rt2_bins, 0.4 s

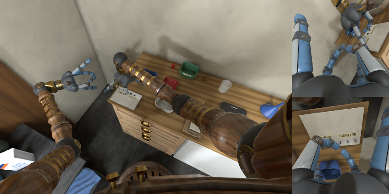R 707 -5 63, 1 1 -100, 100 -1 1, 11, tips 0 -16 163, 142 0 161, 0 15 163, -140 0 162. L 757 187 195, 28 -94 -17, -96 -29 0, 6, tips 0 13 178, 128 0 172, 0 -13 178, -116 0 177. Base. Head -13 58. Camera 106 -13 910, 51 -12 -85, -22 -98 0

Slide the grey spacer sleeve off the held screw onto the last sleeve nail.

0 122 112 169 163 86 183 240 128 128 128 128 128 127 128 128 128 127 128 128 128 128 128 128 128 128 255 128 128 128 128 128 128 128 128 128 128 128 128 128 128 128 128 128
